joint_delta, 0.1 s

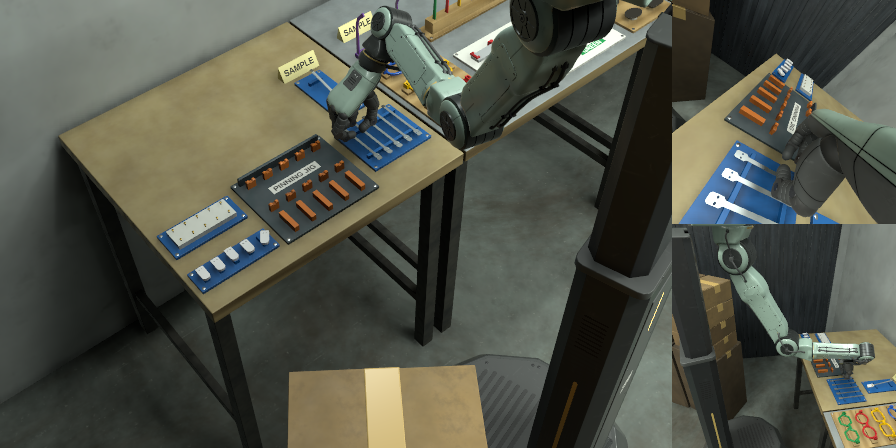R joints 30 23 71 33 -99 -96, 565 -159 37, -2 -6 -100, 34 94 -7, 1, tips 22 41 128, 24 71 130, 8 52 90, -13 49 80. Torso joints 741. Base. Camera -288 944 1324, 43 -50 -75, -80 -60 -5

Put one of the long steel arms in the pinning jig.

R501500496500503497501t500499501i500502500m500500501r500500501
